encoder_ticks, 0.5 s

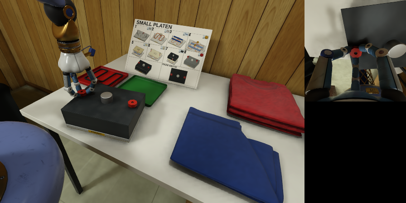R joints -47 34 -32 120 32 34 107, 429 136 99, 0 0 -100, -42 -91 0, 24, tips 0 -20 146, 21 7 146, -15 10 146. Torso joints 579. Camera 109 -271 416, 74 30 -60, 42 -90 7
1516,2435,1687,3415,2414,2435,3265,24,0,-20,146,21,7,146,-15,10,146,579

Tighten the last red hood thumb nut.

1516,2436,1684,3412,2413,2438,3271,29,0,-23,146,23,8,146,-18,12,147,579
